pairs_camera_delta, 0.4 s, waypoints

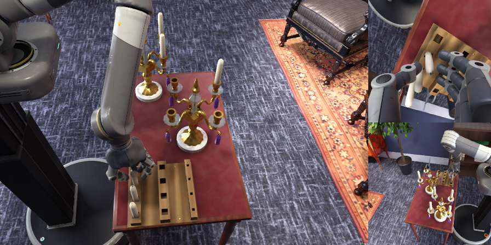R -169 163 903, 2 60 80, 84 -44 31, 30, tips 0 -27 176, 30 26 178, 0 25 178, -30 25 178. Base. Camera 917, 2 -63 -78

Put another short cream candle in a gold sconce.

position x=+0 y=+22 z=+29 rotation rx=-0.2 ry=+0.3 rz=-0.3 grip=-1 thumb thumb_x=+0 thumb_y=+0 thumb_z=+0 index index_x=+0 index_y=+1 index_z=+0 middle middle_x=+0 middle_y=+0 middle_z=+0 ring ring_x=+0 ring_y=+1 ring_z=+0 | base forward=+0 left=+0 turn_left=+0.0
